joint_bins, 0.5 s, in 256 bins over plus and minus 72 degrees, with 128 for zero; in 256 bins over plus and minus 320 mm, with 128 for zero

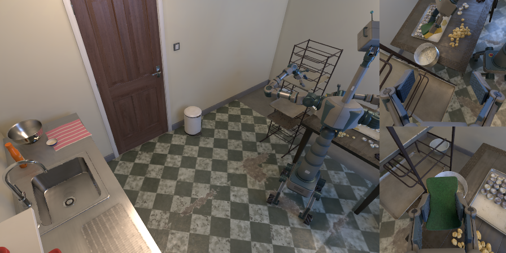R joints 91 14 -96 112 -146 75 86, 518 98 1028, 73 30 -61, 37 -93 -1, 45. L joints -4 79 33 116 124 -81 118, 385 345 1160, 30 -69 -66, -95 -13 -30, 96. Torso joints 376. Base. Camera -1802 115 2256, 61 45 -66, 59 -81 0

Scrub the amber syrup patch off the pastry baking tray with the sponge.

128 128 128 128 128 128 128 113 128 128 128 128 128 128 128 255 128 157 115 139
